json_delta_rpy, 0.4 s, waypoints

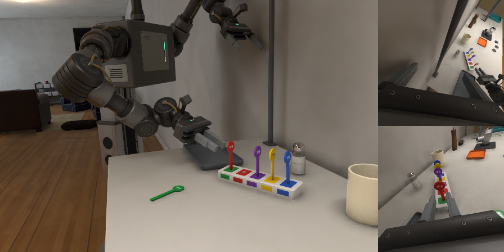R 575 -410 85, 89 -25 -38, -27 -96 0, 26. L 566 -26 359, 66 -38 -65, -48 -87 2, 110. Camera 849 -1117 315, -44 87 -22, 90 44 -5

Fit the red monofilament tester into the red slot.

{"right": {"position": {"x": 7.4, "y": -1.8, "z": -3.7}}, "left": {"position": {"x": -0.4, "y": -0.1, "z": 0.1}}}
